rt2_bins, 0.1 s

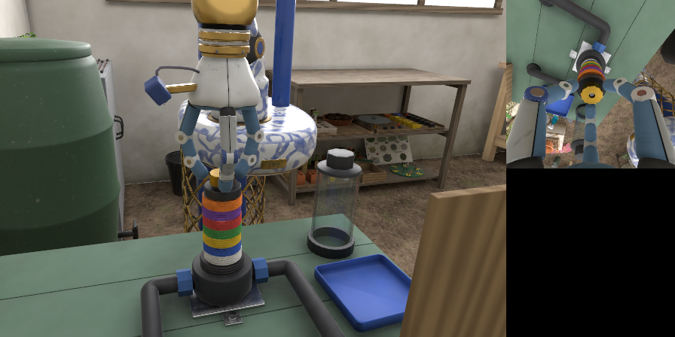R 514 -136 194, 0 -2 -100, -100 7 0, 42, tips 0 -29 147, 25 15 147, -25 14 147. Base. Camera 978 -230 386, -89 26 -37, 27 96 3

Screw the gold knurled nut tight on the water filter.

0 127 128 128 129 129 134 204 128 133 128 124 126 128 132 126 128 128 128 128
